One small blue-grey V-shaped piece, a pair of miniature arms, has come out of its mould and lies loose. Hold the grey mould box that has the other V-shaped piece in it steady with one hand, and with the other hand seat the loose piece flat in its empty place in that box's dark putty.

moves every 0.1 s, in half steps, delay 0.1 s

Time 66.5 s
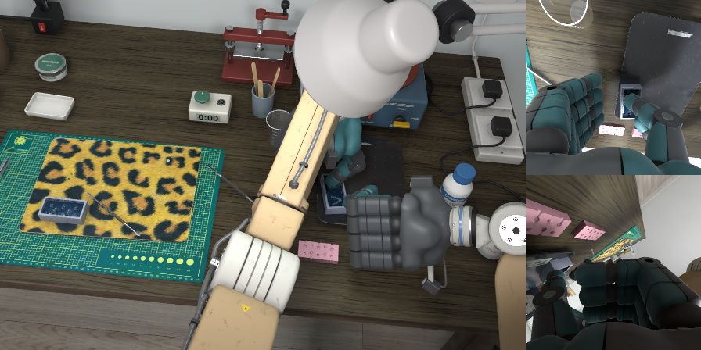C553 R538687367411538525457448426050t500395675i543471618m514471618r486471618l457471618e605703278 L534699398500600500600500508040t500535680i543469684m514469684r486469684l457469684e503655324

L502502492500496500500
L500502491500494500500
L500502491
L502502492499496502500
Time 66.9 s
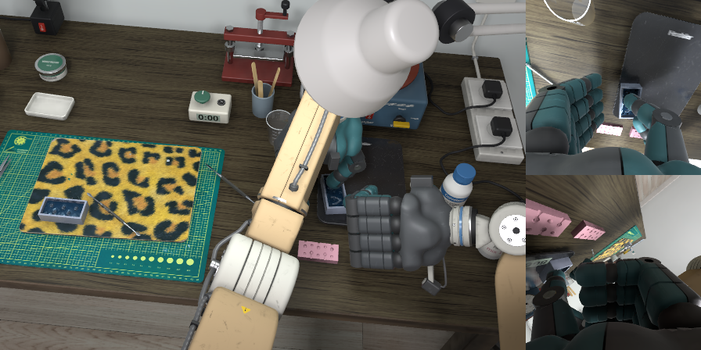C553 R538687367411538525457448426050t500395675i543471618m514471618r486471618l457471618e605703278 L534699397501600501599499512039t500534681i543469684m514469684r486469684l457469684e502656323

L503502490499496502500
L503502490499496502500
L503504490499496502500t500502501
hold
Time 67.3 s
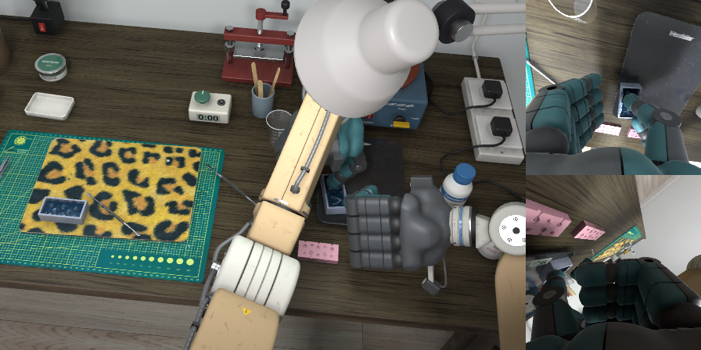C553 R538687367411538525457448426050t500395675i543471618m514471618r486471618l457471618e605703278 L534699397500600501599500515039t500533680i543469684m514469684r486469684l457469684e503657323

Lt500503500
hold
hold
L500502491497498501500t500504501
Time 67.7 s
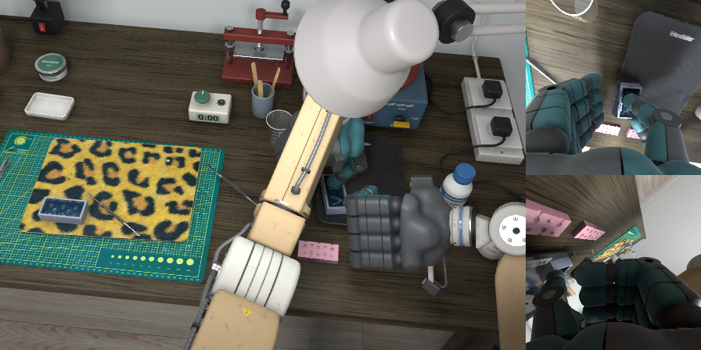C553 R538687367411538525457448426050t500395675i543471618m514471618r486471618l457471618e604703278 L535699396500600501599500516039t500533680i543469684m514469684r486469684l457469684e503657323

L500502491497496501500t500504501
L502502492499496502500
L502502492500496500500
hold
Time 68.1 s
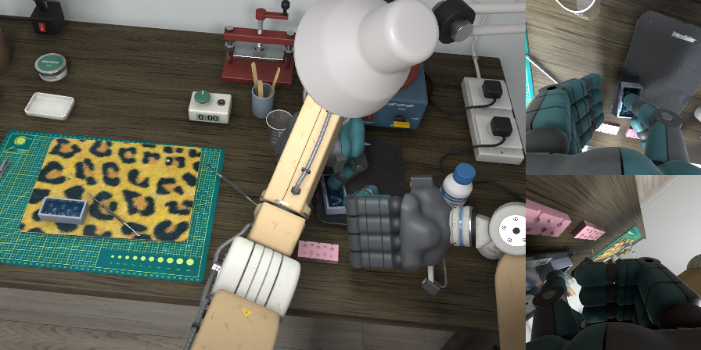C553 R538687367411538525457448426050t500395675i543471618m514471618r486471618l457471618e604703278 L535699396500600501598500519040t500534680i543469684m514469684r486469684l457469684e503657323

hold
L500498496499500502500
L502494496
L510490498499506502500
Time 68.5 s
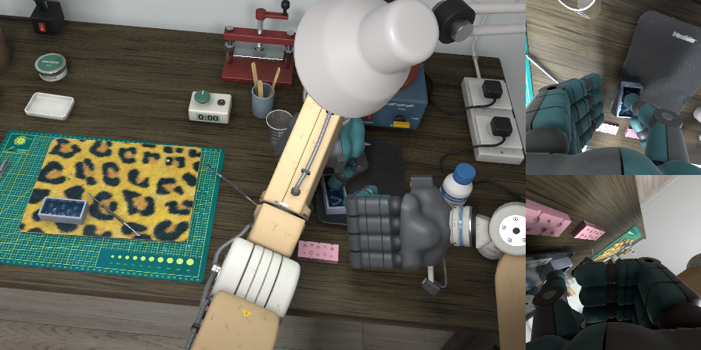C553 R538687367411538525457448426050t500395675i543471618m514471618r486471618l457471618e604703278 L535699396500600500598500520041t500535681i543469684m514469684r486469684l457469684e503658323

L519484498500510500500
L523482498500510500500t500501500
L523484498500510500500t500499500
L522484500500512500500
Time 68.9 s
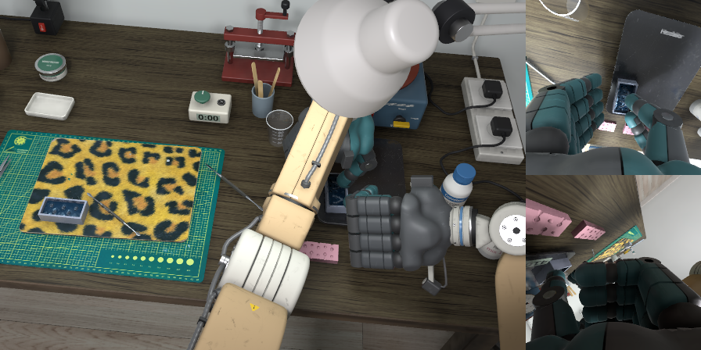C553 R538687367411538525457448426050t500395675i543471618m514471618r486471618l457471618e604703278 L539696396500600500599500514042t500536681i543469684m514469684r486469684l457469684e505654323

L519486498500510500500
L511490496t500499500
L502494496503502499500
hold
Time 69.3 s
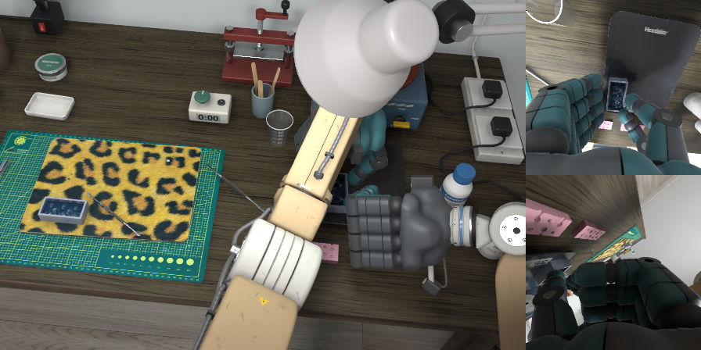C553 R538687367411538525457448426050t500394675i543471618m514471618r486471618l457471618e604703278 L543695397499600500600501508041t500535681i543469684m514469684r486469684l457469684e509649324

hold
L485500499500508500500
L471504503500516500500
L470506505500516500500
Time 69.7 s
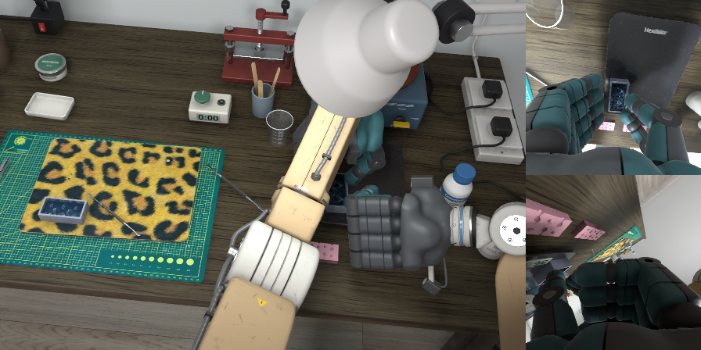C553 R538687367411538525457448426050t500394675i543471618m514471618r486471618l457471618e604703278 L541695398499600500600501503041t500535681i543469684m514469684r486469684l457469684e508650324

L479506503498512499500
L487506498
L493506496
L497508496502500501500
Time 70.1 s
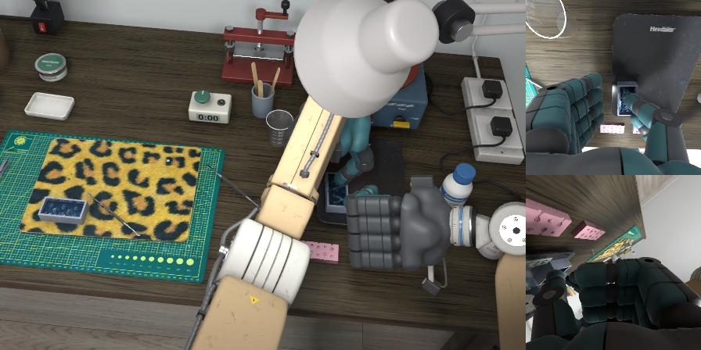C553 R538687367411538525457448426050t500394675i543471618m514471618r486471618l457471618e605703278 L537697399500600499600500496041t500535681i543469684m514469684r486469684l457469684e505650325

L498508495
L498506495
L498508495
L496510494t500499500
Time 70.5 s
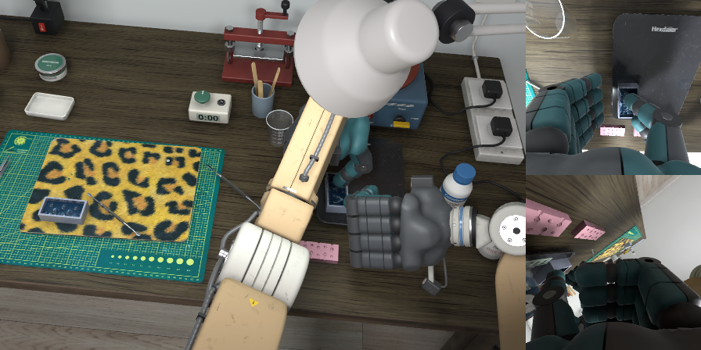C553 R538687367411538525457448426051t500394675i543471618m514471618r486471618l457471618e604703278 L537698399500600500600500496040t500535681i543469684m514469684r486469684l457469684e505651324

R499500497 L496514494
L494516495
L494518495
L492520494
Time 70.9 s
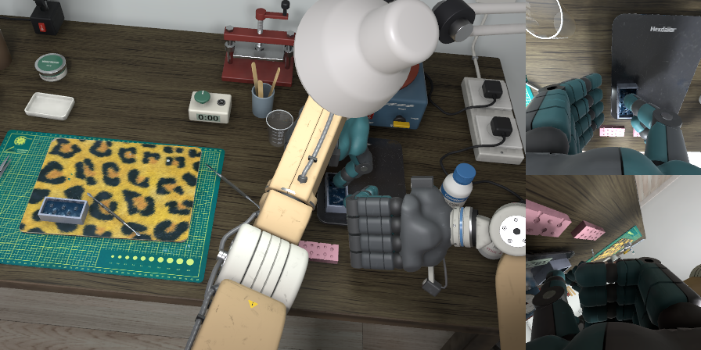C553 R538687366411538525458448426051t500394675i543471618m514471618r486471618l457471618e605703278 L537699399501600501600499495039t500534680i543469684m514469684r486469684l457469684e505651324

L492520494
Lt500501501
L492520494
Lt500502501
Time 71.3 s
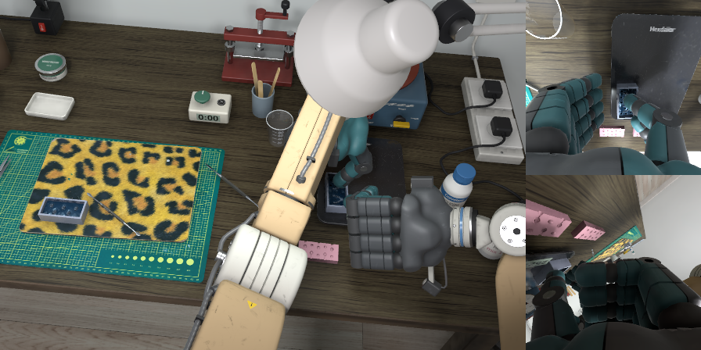C553 R538687366411538525458448426051t500394675i543471618m514471618r486471618l457471618e605703278 L537699399502600501600498495039t500533680i543469684m514469684r486469684l457469684e504652324

hold
hold
L495514493
L496504494
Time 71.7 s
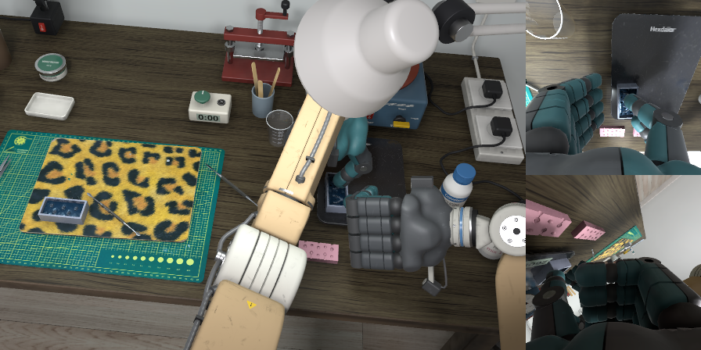C553 R538687366411538525457448426051t500394675i543471618m514471618r486471618l457471618e605703278 L537699399502600501600498495040t500534680i543469684m514469684r486469684l457469684e504652324

L499488493
L503474490
L518468482501500503500
L530474477t500499500
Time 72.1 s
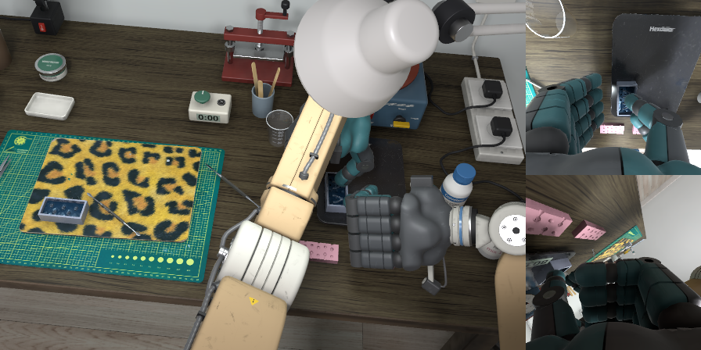C553 R538687367411538525457448426051t500394675i543471618m514471618r486471618l457471618e605703278 L538696399500600500600500496041t500535681i543469684m514469684r486469684l457469684e505651324

L530486475
L523490480
L511494488
hold
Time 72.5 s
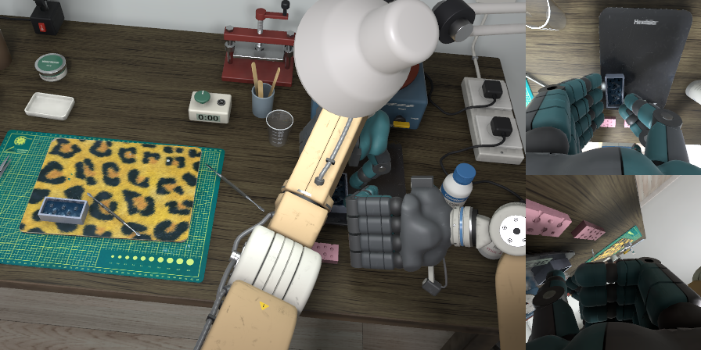C553 R538687366411538525457448426051t500394675i543471618m514471618r486471618l457471618e604703278 L544693395500600500600500496041t500535681i543469684m514469684r486469684l457469684e509651323

hold
R510484485 L485502504
R523468471 L470508512
R533462461 L467508512
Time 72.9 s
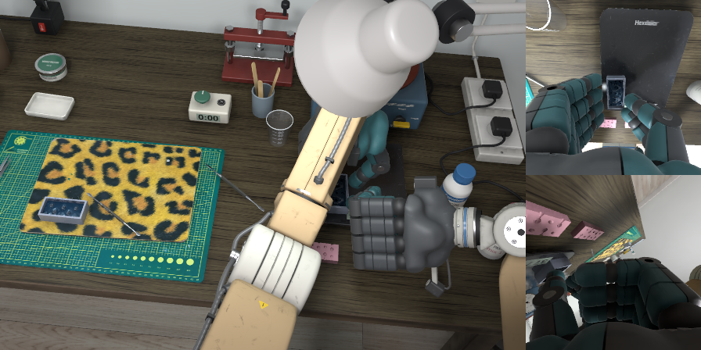C553 R540685365411538525457447426051t500394675i543471618m514471618r486471618l457471618e605703278 L542694396500600500600500496040t500535681i543469684m514469684r486469684l457469684e508651323

R536468455 L473506509
R531474460 L482506504
R524480470 L488508501
R513488482 L492508498
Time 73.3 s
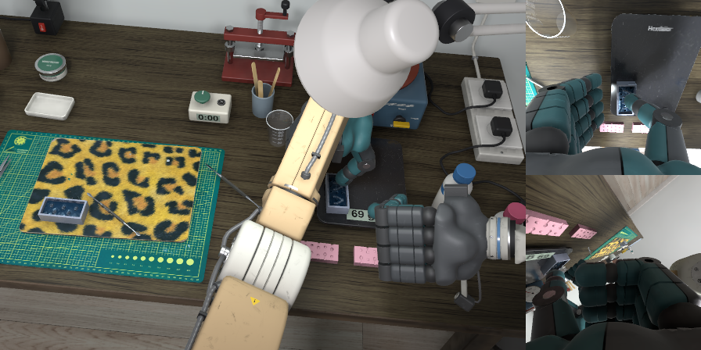C553 R547679357411538525457447427051t500394675i543471618m514471618r486471618l457471618e614704275 L537696399500600500600500496040t500535681i543469684m514469684r486469684l457469684e505650324

L495506497
L497506496
L498504495
L498504495
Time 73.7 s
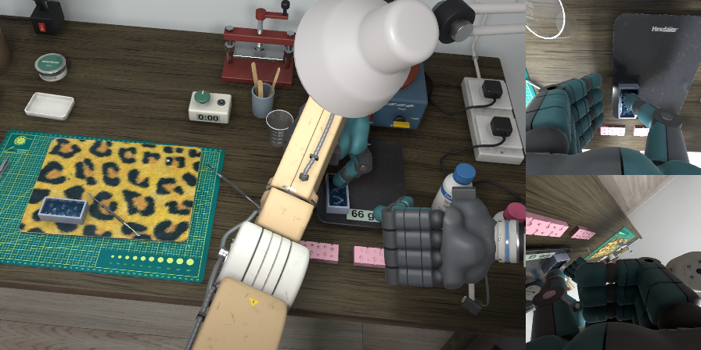C553 R548678355411538525457447427051t500394675i543471618m514471618r486471618l457471618e617704274 L537698399500600500600500496040t500535681i543469684m514469684r486469684l457469684e505651324

L498506495
hold
L496506494
hold
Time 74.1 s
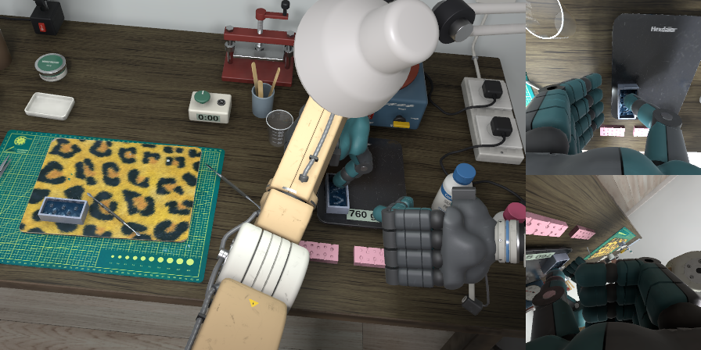C553 R548678355411537524458447426051t500394675i543471618m514471618r486471618l457471618e617704274 L537698399500600500600500496039t500534680i543469684m514469684r486469684l457469684e505651324

hold
L496498494
L494494495t500501501
L492492494
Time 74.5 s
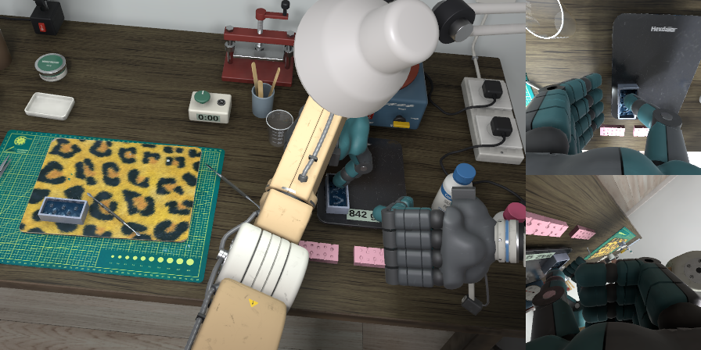C553 R548678355411538524458447427051t500394675i543471618m514471618r486471618l457471618e617704274 L537698399500600500600500496039t500534680i543469684m514469684r486469684l457469684e505651324

L491494495
L494498495
L496502494
L498504495
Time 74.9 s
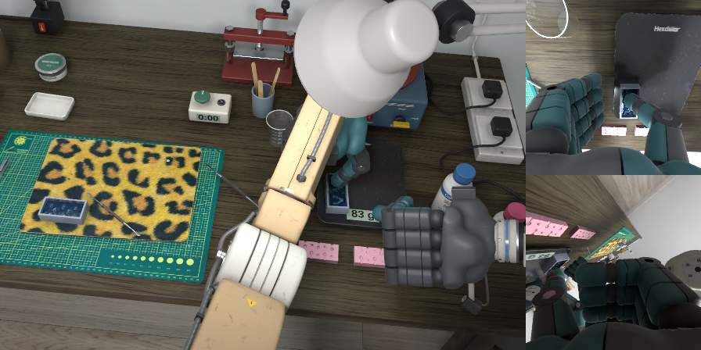C553 R548678355411538524458447427051t500394675i543471618m514471618r486471618l457471618e617704274 L536698399500600500600500496040t500535681i543469684m514469684r486469684l457469684e504652324

L498506495
Lt500500499
hold
L496506496
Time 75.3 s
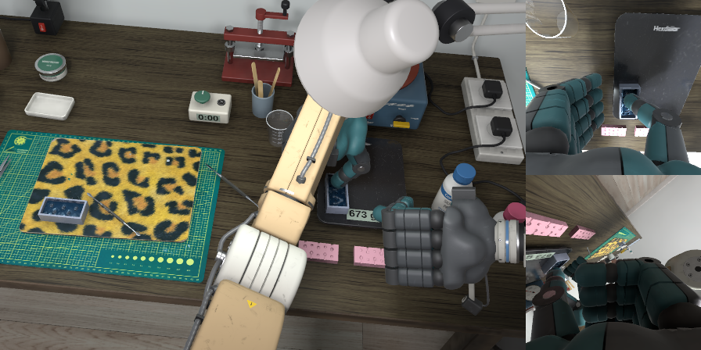C553 R548678355411538524458447427051t500394675i543471618m514471618r486471618l457471618e617704274 L536698399500600500600500496039t500534680i543469684m514469684r486469684l457469684e504652324

hold
hold
L496500489510500498500t500501501
L496496482521500495500
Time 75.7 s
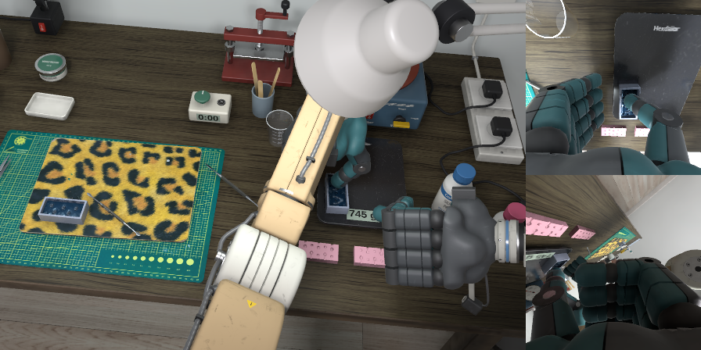C553 R548678355411537524458447427051t500394675i543471618m514471618r486471618l457471618e617704274 L536699399501600501600499496040t500534680i543469684m514469684r486469684l457469684e504652324

L497492476524500492500
R497496496 L498490477524500492500
L498492472525502490500
L497498467525502490500
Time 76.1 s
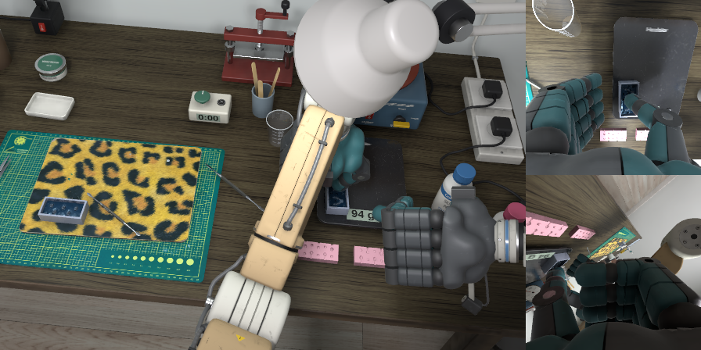C553 R548678355411538524458447426051t500394675i543471618m514471618r486471618l457471618e617704274 L536697395507598520600494495041t500535680i543469684m514469684r486469684l457469684e501670317

L497502471519500494500t500499500
L499504479508500497500
L499506488
L499506493
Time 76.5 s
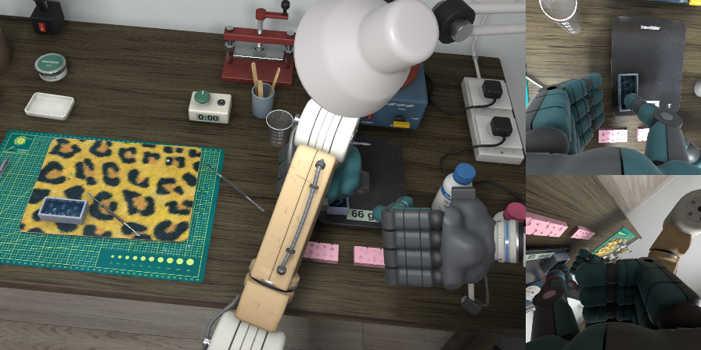C553 R548678355411538524458447426051t500394675i543471618m514471618r486471618l457471618e617704274 L535698390511594531599490494040t500535680i543469684m514469684r486469684l457469684e500683308

L499506497497500501500
L499506497495500502500
L499504497495500502500
hold
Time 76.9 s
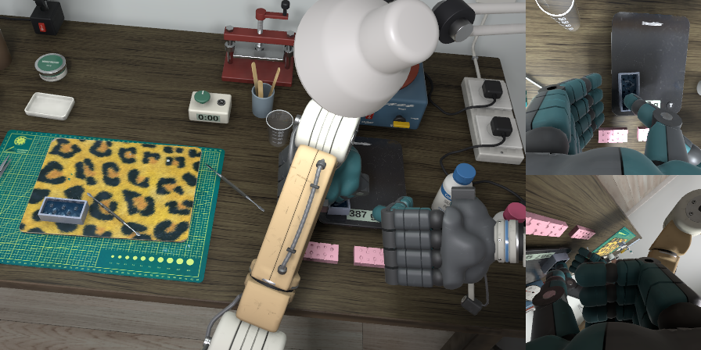C553 R548678355411538524458447426051t500394675i543471618m514471618r486471618l457471618e617704274 L535699390511595529599491494040t500534680i543469684m514469684r486469684l457469684e500683308

hold
L504488502494500504500
L511474510486498506500t500501500
L523472521479498510500
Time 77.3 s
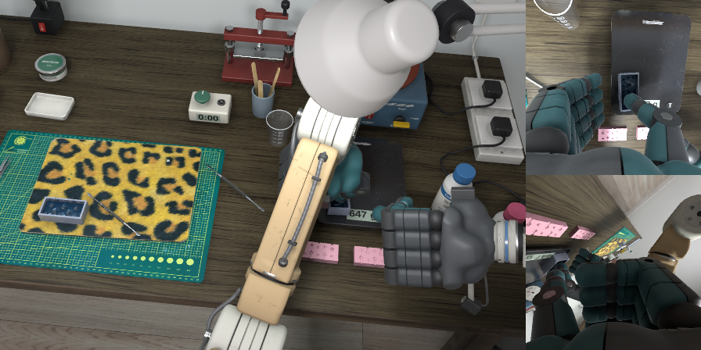C553 R548679355411538525458447427051t500394675i543471618m514471618r486471618l457471618e617704274 L536698391509596525600492495040t500534680i543469684m514469684r486469684l457469684e500681310

L529480523472498511500
R491500504 L526486520473498509500
R483502516 L521488517479498507500
R476504521 L515490510484498505500
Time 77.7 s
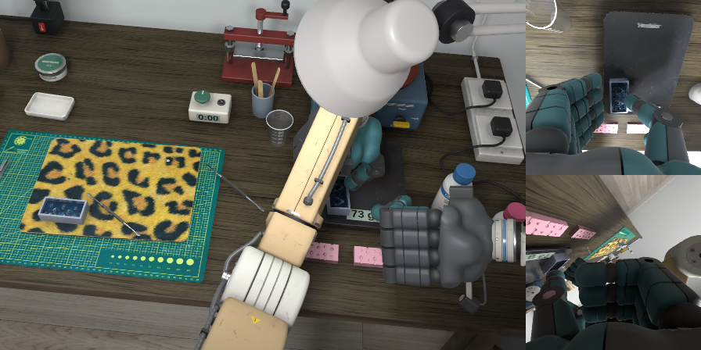C553 R547679357411537524458447427051t500394675i543471618m514471618r486471618l457471618e616704275 L542695396502600505600499497040t500535680i543469684m514469684r486469684l457469684e506660321

R471506526
R471508526
R475506523
R483504516
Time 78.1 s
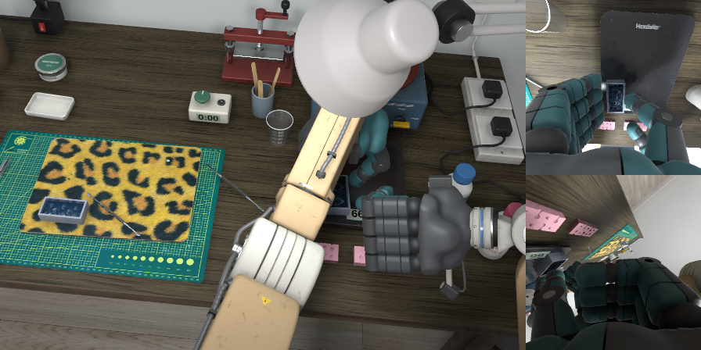C553 R541681363410537524458447426051t500394675i543471618m514471618r486471618l457471618e610703278 L543695397500600500600500498040t500535680i543469684m514469684r486469684l457469684e509648324

R490500506
hold
R499496497 L498496495
hold
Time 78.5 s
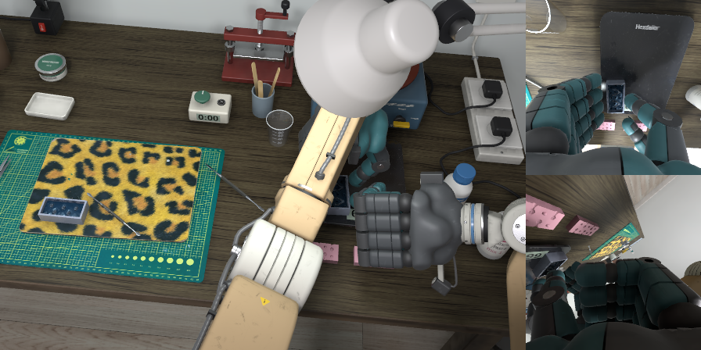C553 R540682364411537524458447426051t500394675i543471618m514471618r486471618l457471618e607702279 L543695397500600500600500498040t500535680i543469684m514469684r486469684l457469684e509649324

R498498499
R493502501
R490506502
R493508501
R496508500 L498496495
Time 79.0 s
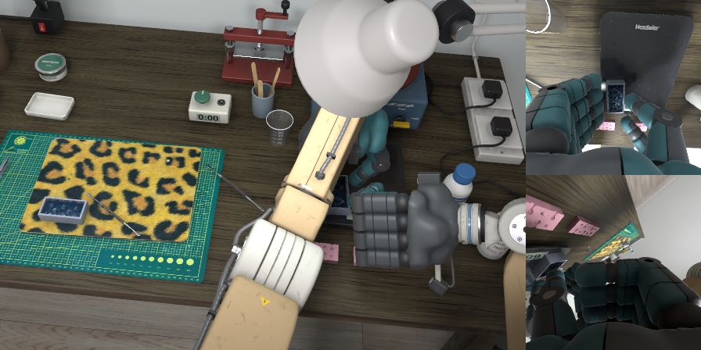C553 R539683365411537524458447426051t500394675i543471618m514471618r486471618l457471618e606702279 L543695397500600500600500498040t500535680i543469684m514469684r486469684l457469684e509649324

R498506499
R498504499
R499504497
R499504497
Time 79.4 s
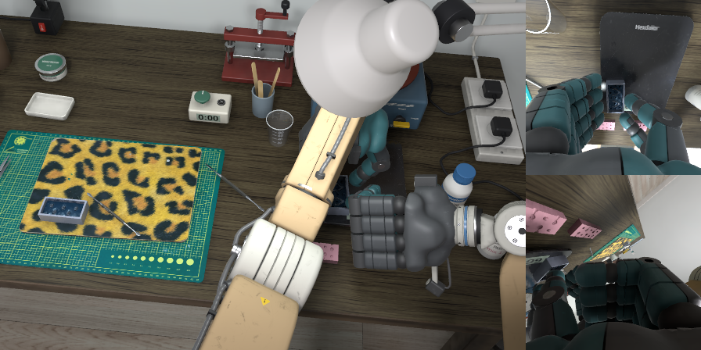C553 R538685365411537524458447427051t500394675i543471618m514471618r486471618l457471618e605703278 L544695397500600500600500498040t500535680i543469684m514469684r486469684l457469684e509649324

hold
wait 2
R499498497
R499500497
hold
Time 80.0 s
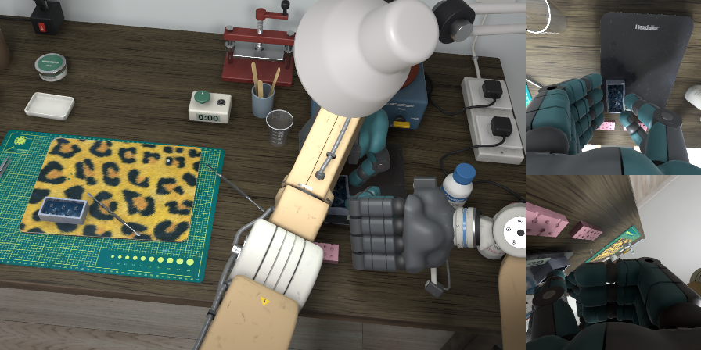C553 R539686365411538524458447427051t500394675i543471618m514471618r486471618l457471618e605703278 L544695397500600500600500498040t500535680i543469684m514469684r486469684l457469684e509649324

hold
hold
R496498498
R496500498
hold
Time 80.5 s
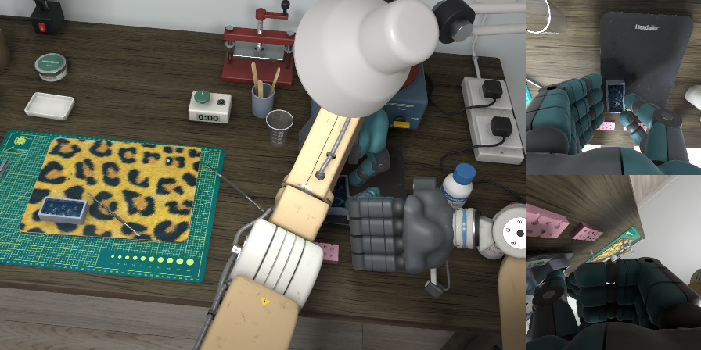C553 R538686365411537524458447427051t500394675i543471618m514471618r486471618l457471618e605703278 L544695397500600500600500498040t500535680i543469684m514469684r486469684l457469684e509649324

hold
hold
R499500497 L481500497
L465502498500502500500
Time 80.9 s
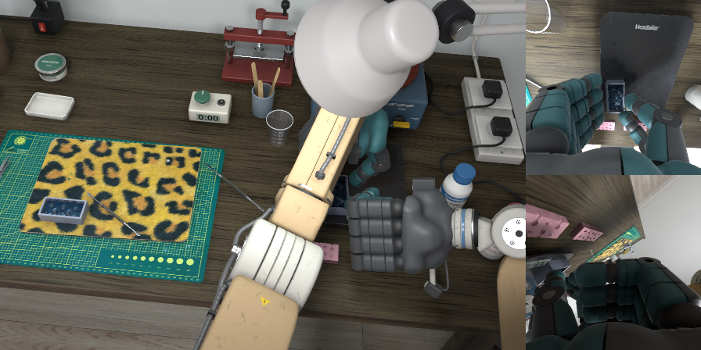C553 R538686365411538525458447426051t500394675i543471618m514471618r486471618l457471618e605703278 L544695397500600500600500498040t500535680i543469684m514469684r486469684l457469684e509649324

L462504499
L471504499
L484506496
L493506496
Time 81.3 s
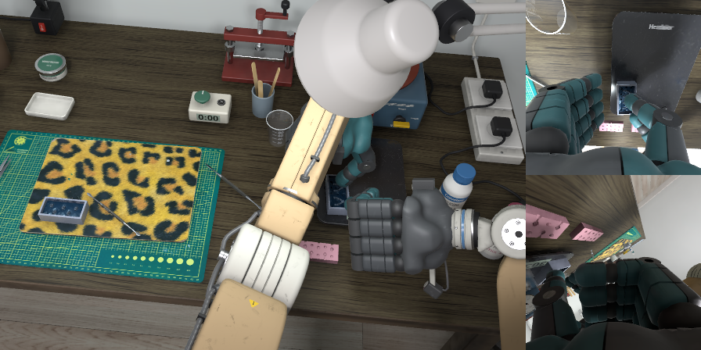C553 R538687365411538525457448426051t500394675i543471618m514471618r486471618l457471618e605704277 L537696398500600500600500497040t500535680i543469684m514469684r486469684l457469684e505652324

L497508496
L498508495
L498508495
L498506495
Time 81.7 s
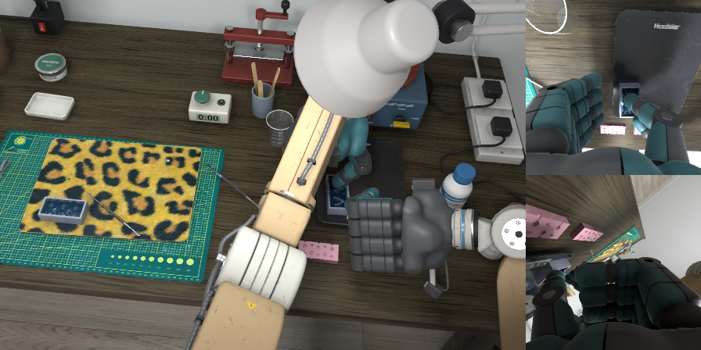C553 R538687365411538525458448426051t500394675i543471618m514471618r486471618l457471618e605704277 L536698398500600500600500497040t500535680i543469684m514469684r486469684l457469684e504653324

hold
hold
hold
L497506496
